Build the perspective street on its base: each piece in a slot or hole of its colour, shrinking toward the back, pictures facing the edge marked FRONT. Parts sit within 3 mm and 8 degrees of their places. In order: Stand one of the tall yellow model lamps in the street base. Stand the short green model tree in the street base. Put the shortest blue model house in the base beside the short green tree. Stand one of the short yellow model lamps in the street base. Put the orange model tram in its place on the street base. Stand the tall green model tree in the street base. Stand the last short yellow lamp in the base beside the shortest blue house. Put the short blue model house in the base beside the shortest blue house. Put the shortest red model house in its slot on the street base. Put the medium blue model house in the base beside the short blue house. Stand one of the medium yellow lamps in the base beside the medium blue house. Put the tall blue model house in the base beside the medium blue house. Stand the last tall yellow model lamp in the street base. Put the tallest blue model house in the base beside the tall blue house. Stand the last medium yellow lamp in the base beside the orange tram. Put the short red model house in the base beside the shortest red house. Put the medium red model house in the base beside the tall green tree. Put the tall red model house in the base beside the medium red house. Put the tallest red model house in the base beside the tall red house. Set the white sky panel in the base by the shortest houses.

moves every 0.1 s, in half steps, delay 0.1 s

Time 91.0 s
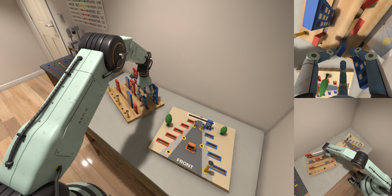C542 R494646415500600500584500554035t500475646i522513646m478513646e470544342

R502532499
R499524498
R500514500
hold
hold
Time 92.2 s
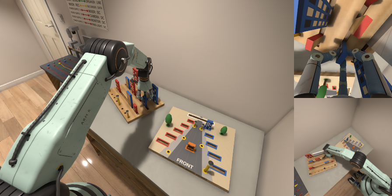C542 R494653415500600500584500554020t500482647i515509647m485509647e470548343

Rt500506495i492494494m508494494
Rt500511493i488491491m512491491
Rt500513493i491492493m509492493
R500498500t500514494i494492496m506492496
R500482500i497492497m503492497
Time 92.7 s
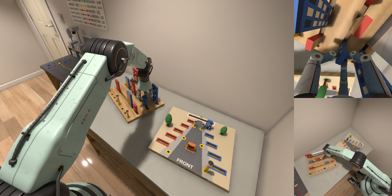C542 R494653415500600500584500554010t500482646i508507643m493507643e470548343

R503460497t500513494i497491497m503491497
R517434489500498500500
R535418477498496501500
R560420459500492503500i498490497m502490497
R584432445500488503500
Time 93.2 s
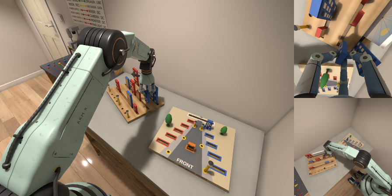C542 R499638411500600500583501556010t500482646i508507643m492507643e471540339

R598448433498484501500
R602464429498484501500i499490497m501490497
R607472428498484501500
R607478428497484500500t500514493i500490497m500490497
R607484428497484500500
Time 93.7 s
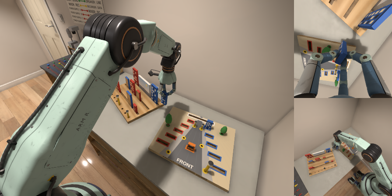C542 R527626392498600499574502568010t500482646i508506643m492506643e483531327

R608488427498484501500t500515493i501490498m499490498
R608494427498484501500
R608498427497484500500
R608506427499484498500
R608514427500484500500
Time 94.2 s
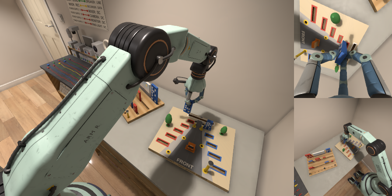C542 R557624372497600498562504578010t500481646i509506644m492506643e497534318

R605528430498484501500
R596544434497486500500
R579566446499488498500
R558578460499492498500
R532570479499496498500
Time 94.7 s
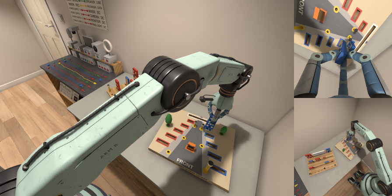C542 R582637355497600496551505586010t500481646i509506644m492506643e512550311

R512548493
R503528497t500516492m498490498
R500512500
hold
hold
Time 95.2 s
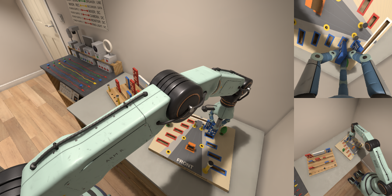C542 R585646353497600496550505586010t500481646i508506644m492506643e516558311

hold
R500500500
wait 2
R500502500
R497504500500498500500
R496508498
R496508498502498499500
R496510498
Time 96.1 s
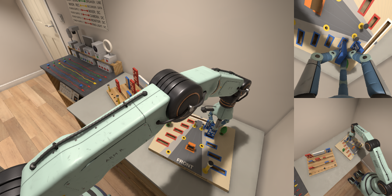C542 R584647353498600496550505587010t500481646i508506644m492506643e516558311

R497508500
R500510500
R500510500
R500510500
R500508500
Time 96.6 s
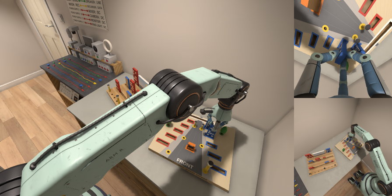C542 R584650352498600496549504587010t500481646i508506644m492506643e516558311

R500510500
R500510500
R500508500
R500504500
R500502500
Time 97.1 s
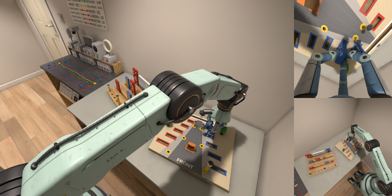C542 R584652352498600496549504587010t500481646i508506644m492506643e516559311

Rt500513494i492494494m508494494
hold
Rt500512494i493494495m507494495
Rt500505497i501498499m499498499
Rt500496500i512504503m488504503
Rt500491501i516506504m484506504
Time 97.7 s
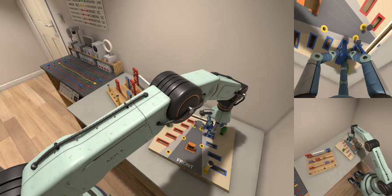C542 R584652352498600496549504587011t500481646i508508643m492507643e516559311

Rt500491501i516506504m483506504
Ri509504502m491504502
Rt500499500i503502500m497502500
hold
hold
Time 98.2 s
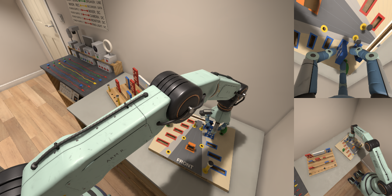C542 R584652352498600496549504587039t500472647i524514647m476514646e516559311

hold
R500494500
R498478501
R491460505500502500500
R472440513500504500500
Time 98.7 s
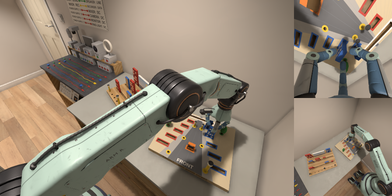C542 R584650353498600496549504587039t500473647i524514646m476514646e516558311

R446430523500506500500
R419436537500510500500
R401452547500512500500
R393468549500514500500
R388478550500516500500
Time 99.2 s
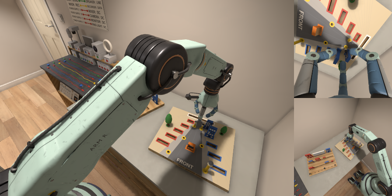C542 R564634362499600497557503582039t500473647i524514646m476514646e504538313

R387486551501516502500
R390490551501514502500
R388494553501514502500
R388498553502514499500
R387502551502514499500
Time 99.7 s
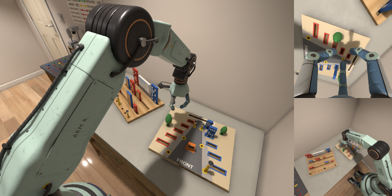C542 R533631376499600498568502573039t500473647i524514646m476514646e488525318

R387502551501514502500
R390504551501514502500
R391504550500514500500
R390506551500514500500
R391510550503514500500
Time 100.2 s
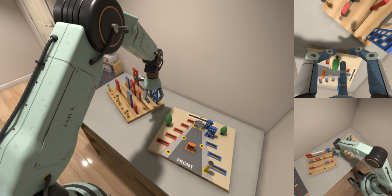C542 R502632390500600499577501563039t500473647i524514646m476514646e473521324

R396514549503514500500
R412516541501512502500
R442520527500508500500
R470520514
R489512506501502502500
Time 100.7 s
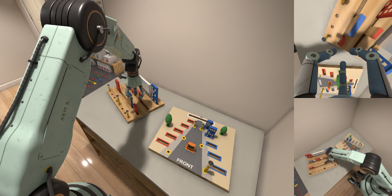C542 R480636400500600499583500555039t500473647i524514646m476514646e462524331

R498506501
hold
R500502500
hold
hold
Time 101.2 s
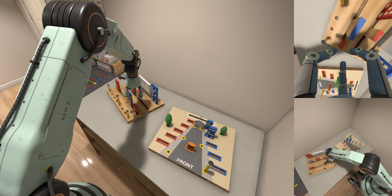C542 R479638401500600500584500554039t500473647i524514646m476514646e462525332

hold
R502520499
R503544500
R501558502
R501562502
R500560500
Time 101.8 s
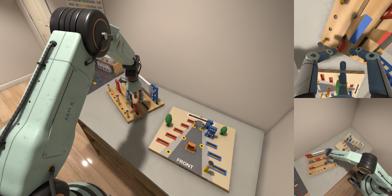C542 R479646401500600500584500554039t500473647i524514646m476514646e463529335

R500550500
R500534500
R500518500
hold
hold
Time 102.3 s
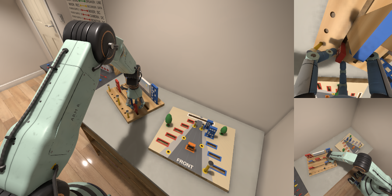C542 R479657401500600500584500554039t500473647i524514646m476514646e464536339

hold
Rt500504500i497498501m504498501
hold
Ri497498501
Ri496498501m503498501
Ri496498501m503498501
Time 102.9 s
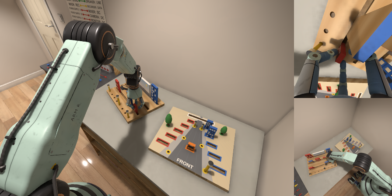C542 R479657401500600500584500554032t500476647i521513647m479512647e464536339

Ri496498501m504498501
Ri496497500m504498500
Ri495497499m505497499
Ri494496498m505497499
Ri495497499m505497499
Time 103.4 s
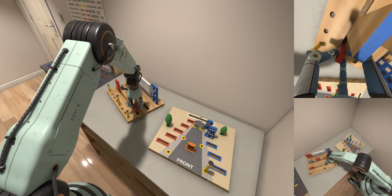C542 R479657401500600500584500554024t500477647i516509648m484510648e464536339

hold
hold
Rt500506500i498499499m502499499
Ri498499499m502499499
Rt500505498i492495496m508495496
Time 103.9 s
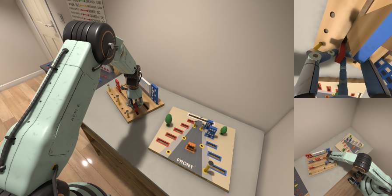C542 R479657401500600500584500554015t500478647i511506647m489506647e464536339

Rt500508495i486491491m514491491
R500498500t500511493i484489489m515489489
R500484500t500513494i488491492m511492492
R504464499i486491492m513492492
R519446495500498500500i487491491
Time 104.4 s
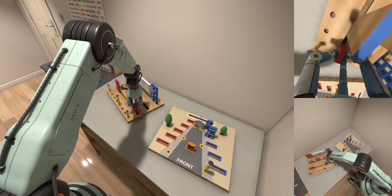C542 R479657401500600500584500554007t500479646i506504645m494504644e464535339

R540436488498494501500
R573442482498488501500
R602456473498484501500
R618474471498482501500
R622486470498482501500
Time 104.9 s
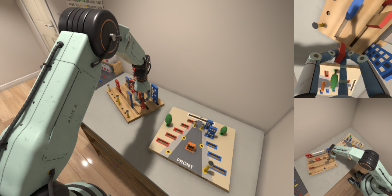C542 R491642398499600500580501560007t500479646i506504645m494504645e470528331

R624496469498480501500
R626500467498480501500
R626506467498480501500
R624508469500482500500
R622510470499482498500
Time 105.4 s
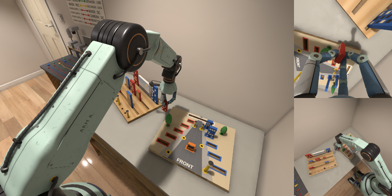C542 R529640388497600498566504575007t500479646i506504645m494504645e487535327

R621514468499480498500
R615522471499482498500
R605528474500484500500
R570532482500488500500
R538530490499494498500
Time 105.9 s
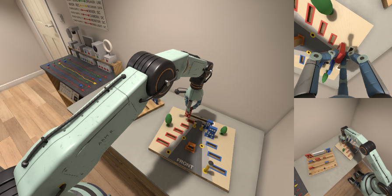C542 R558644381497600497554504584007t500479646i506504645m494504645e504554324

R516520497
R503510500
hold
hold
hold
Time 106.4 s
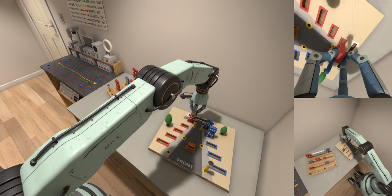C542 R566649379498600496550505586007t500479646i506504645m494504645e507562324

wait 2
R500502500
R497504500
R494506499502498499500
R494506499
R496506498
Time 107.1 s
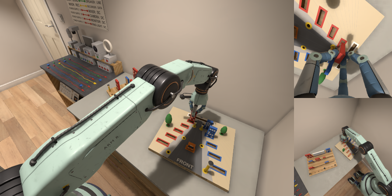C542 R565650379498600496550504587007t500479646i506504645m494504645e506560324

R497510500
R497510500
R499508498
R500508500
R500510500
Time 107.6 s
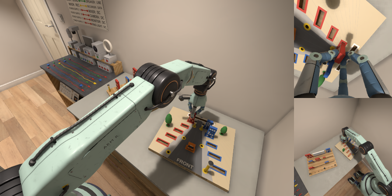C542 R564652378498600497549504587007t500479646i506504645m494504645e506560324

R500510500
R500510500
R500510500
R500510500
R500508500
